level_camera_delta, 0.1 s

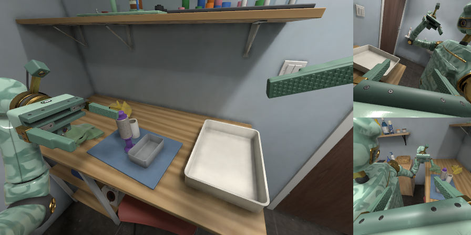R 100 57 71, -93 32 17, 14 -13 98, 110. L -168 166 211, 96 18 -23, -21 -13 -97, 110. Base. Camera 509, 0 56 83, 100 0 0

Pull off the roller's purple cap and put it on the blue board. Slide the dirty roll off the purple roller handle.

R499500500500500500500 L499500500500500500500 B507556500
